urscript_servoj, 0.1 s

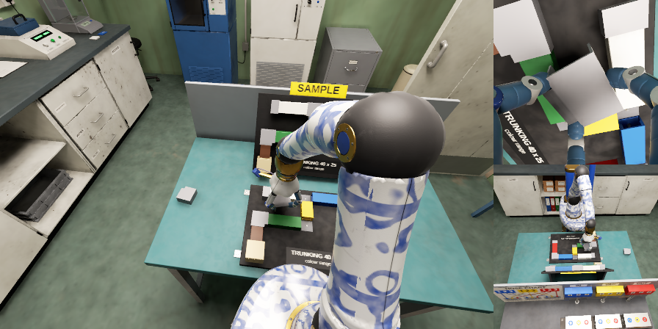R joints -14 20 1 123 -2 36 62, 425 95 951, 2 -1 -100, 71 -71 2, 54, tips 0 -33 146, 35 19 146, -28 17 146. Torso joints 577. Base. Camera 17 161 1598, 65 8 -76, 12 -99 0
servoj([-0.2523, 0.3564, 0.0151, 2.1450, -0.0356, 0.6258, 1.0825])
rq_move(158)
set_thumb([0.000, -0.033, 0.146])
set_index([0.035, 0.019, 0.146])
set_middle([-0.028, 0.017, 0.146])
set_torso([0.577])
set_base([0.000, 0.000, 0.0000])

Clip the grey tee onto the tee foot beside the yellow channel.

servoj([-0.1544, 0.3913, -0.0224, 2.0866, -0.0265, 0.6445, 1.0611])
rq_move(184)
set_thumb([0.000, -0.014, 0.139])
set_index([0.005, 0.002, 0.134])
set_middle([-0.004, 0.010, 0.137])
